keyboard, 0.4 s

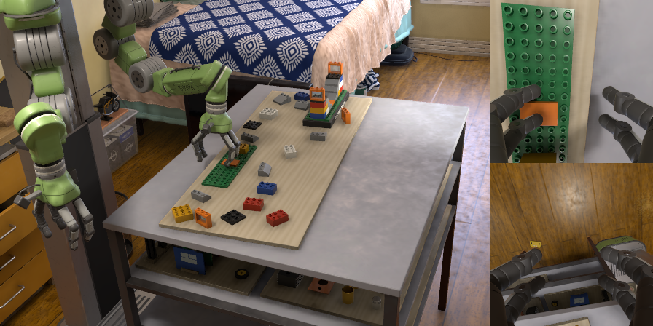R -429 742 1093, 0 100 0, -81 0 59, 66, tips 18 -41 146, 18 41 146, -18 41 146, -18 -41 146. L -151 883 1652, -10 99 -8, -94 -7 33, 68, tips 19 42 144, 18 -42 144, -18 -42 142, -18 42 144. Base. Camera 923, -3 48 88, 100 7 0

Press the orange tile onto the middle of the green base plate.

L> a1 f10 w1 j2 middle 0 -1 1
